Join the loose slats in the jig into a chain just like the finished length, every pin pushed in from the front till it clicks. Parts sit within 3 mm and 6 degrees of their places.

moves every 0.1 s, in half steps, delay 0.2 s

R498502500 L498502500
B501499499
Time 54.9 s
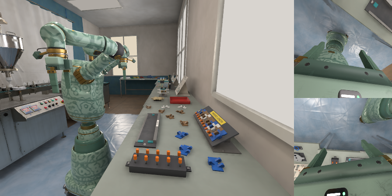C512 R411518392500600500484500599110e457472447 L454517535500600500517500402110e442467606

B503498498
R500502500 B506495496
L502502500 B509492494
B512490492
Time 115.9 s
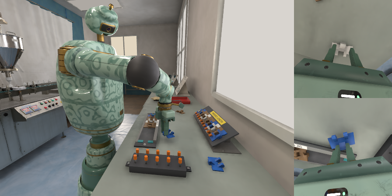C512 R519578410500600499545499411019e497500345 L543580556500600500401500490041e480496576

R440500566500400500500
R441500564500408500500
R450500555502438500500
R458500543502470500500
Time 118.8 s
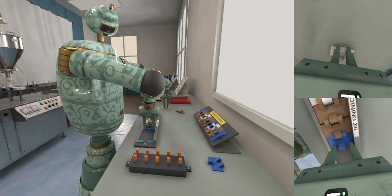C512 R503583434500600500598500482042e504509364 L543584555500600500401500490018e481497575

R592496392500568498500 L465494380500508502500
R585502397500570498500 L462500376500506502500
R580502404498570498500 L459502381498506500500
R582502404498568500500 L459502383498506500500
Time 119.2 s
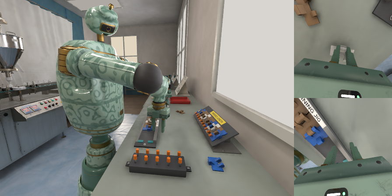C512 R516580417499600501586501448042e499504351 L537579537501600501400501493018e483495574

R582502402500568500500 L461500381498508500500
R581502400500568498500 L460500379500508500500e567506449
R581502400498568498500 L460500379500506500500e573504438
R582502404498568498500 L461500381498506500500
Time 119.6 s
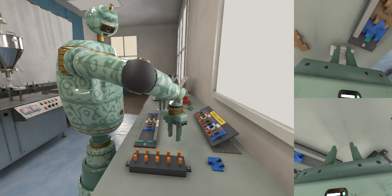C512 R533580397499600501550501413042e494502341 L529579512500600501400501498018e493497568

R580502406500566498500 L459500381498506500500
R575504411500560500500 L461500381498506500500
R559502428500542500500 L460500379500508500500
R541502451500522498500 L461500381498508500500
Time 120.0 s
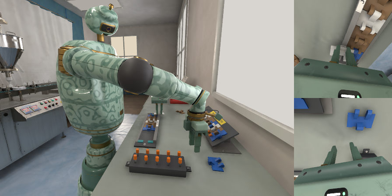C512 R550580377500600500503500400042e493502339 L520578487501600500400501502018e508499553

R521502476 L459500383498506500500
L459500381498506500500
L461498381500506500500
L461498381500506500500
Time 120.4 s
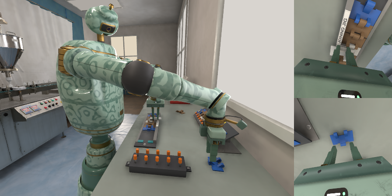C512 R559580365500600501482501402042e495503342 L512578461500600501400500507018e520502529

L461498385498506500500
L465500392498506500500
L473500417
L481500444
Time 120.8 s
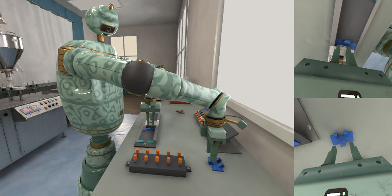C512 R559580365500600500482500402042e495503342 L504578437500600501401500512018e524503502

L492500473
hold
L500502500
hold
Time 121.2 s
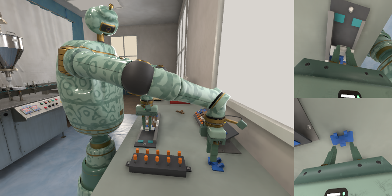C512 R559580365500600500482500402042e495503342 L500577424500600501401500513018e522503489

L500504500
L500516500
L500526500
L502522500
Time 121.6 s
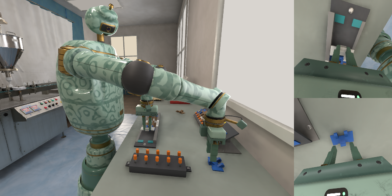C512 R559580365500600500482500402042e495503342 L500578423500600501401500513018e522504489

L506514501
L506512509
L503514516500500500500
R500502500 L503514516
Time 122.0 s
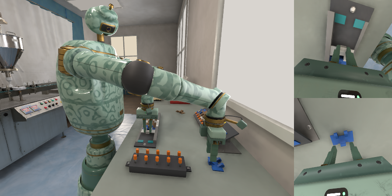C512 R559580365500600500482500402042e495503342 L500582423500600501401500513018e521506489

L502512512
hold
L500504502500500500517
hold
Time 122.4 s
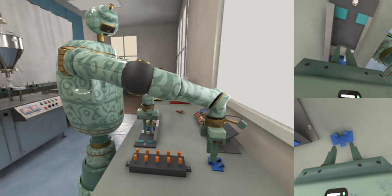C512 R559580365500600500482500402042e495503342 L501584426500600500401500513019e521508491

hold
hold
L500498502500498500506
L511486517500494500500
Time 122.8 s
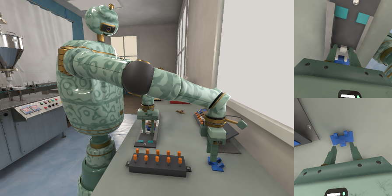C512 R560580365500600500482500402042e495503342 L501584426500600500401500513036e521508492

L524476535500486500500
L544480562500466500500
L564492585502446498500
L572500598502434500500
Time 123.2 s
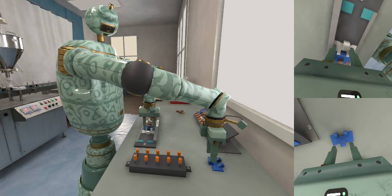C512 R559580365500600500482500402042e495503342 L503581431499600500400499506040e523506496

L570502598500432500500
L568502597500432500500
L566502597502434500500
L568502597502434500500
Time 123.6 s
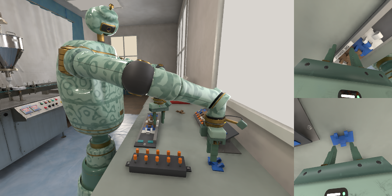C512 R560580365500600500482500402042e495503342 L519580451500600500408500460042e523501516

L570500596502434498500
L568500597502434498500
L568502597502432500500
L568502597500432500500
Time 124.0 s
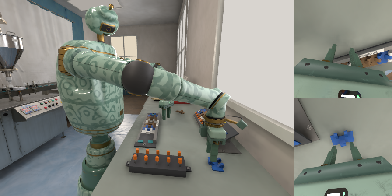C512 R560580365500600500482500402042e495503342 L534580471500600500438500422042e519498534

L568502597500434500500
L568500597502434500500
L570500594502434498500
L570500594502434498500
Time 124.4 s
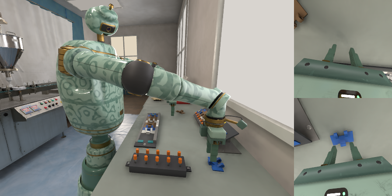C512 R559580365500600500482500402042e495503342 L548580491499600500482500402042e513497546

L568502597500434500500
L566502595500438500500
L563502589502446498500
L549502567502464498500
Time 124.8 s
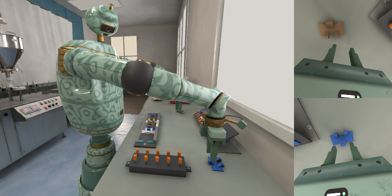C512 R559580365500600500482500402042e495503342 L563579512499600500531500405042e510496551

L534502545502484500500
L516502524502496500500
hold
hold
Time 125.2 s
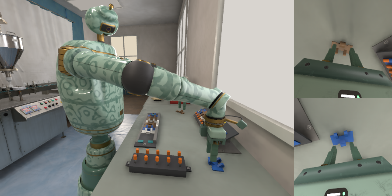C512 R559580365500600500482500402042e495503342 L572579525499600500551500414042e510498550

hold
L500512498
L498522500498500498500
L498528500
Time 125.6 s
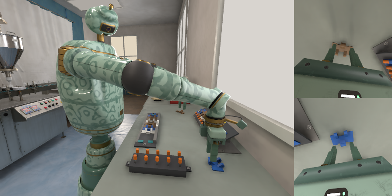C512 R559580365500600500482500402042e495503342 L572580525500600501551501414042e510498550

L498526500
L500518498
L500512498500500500469
hold
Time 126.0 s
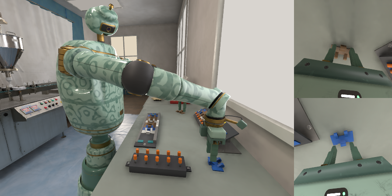C512 R559580365500600500482500402042e495503342 L572585525500600499551499414042e510501549

hold
hold
L498498498
L490478489500504500500
L479458471500510500500
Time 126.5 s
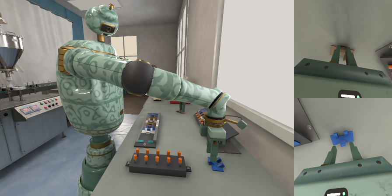C512 R559580365500600500482500402042e495503342 L572586525500600499551499414018e511502549

L458464438500530500500
L437482409500552500500
L428496392500564500500e507488493
L428500390500568502500
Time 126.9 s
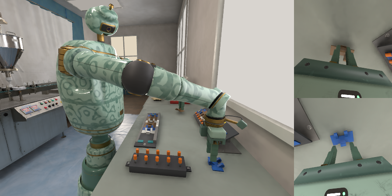C512 R559580365500600500482500402042e495503342 L568579518501600500543499409018e509498551

L426500388500570502500
L426500388498570502500
L426500390498570500500
L426500392498570500500
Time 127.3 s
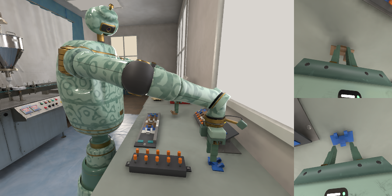C512 R559580365500600500482500402042e495503342 L553579496501600500495500400018e512496548

L426500390500570500500
L428500390500570500500
L426498390498570502500
L426498392498568502500
